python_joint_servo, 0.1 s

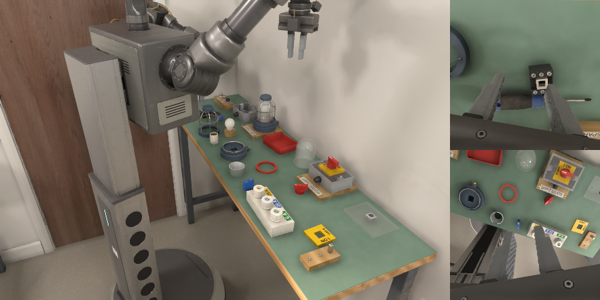R joints -24 143 50 115 -75 46 140, 420 -310 1303, 0 0 -100, 28 -96 0, 24. L joints 100 40 -121 111 -64 -2 129, 476 296 949, 0 0 -100, 50 87 0, 52. Torso joints 816. Base. Camera -438 -1004 1585, 55 67 -50, 77 -64 -2
right.servo_j([-0.425, 2.502, 0.872, 2.012, -1.313, 0.811, 2.448])
right.gripper.move(0.024)
left.servo_j([1.741, 0.693, -2.115, 1.940, -1.118, -0.031, 2.252])
left.gripper.move(0.052)
torso.move(0.816)
base.move(0.000, 0.000, 0.000)

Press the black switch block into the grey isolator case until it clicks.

right.servo_j([-0.424, 2.503, 0.872, 2.010, -1.314, 0.813, 2.446])
left.servo_j([1.714, 0.698, -2.098, 1.901, -1.124, -0.034, 2.459])
torso.move(0.815)
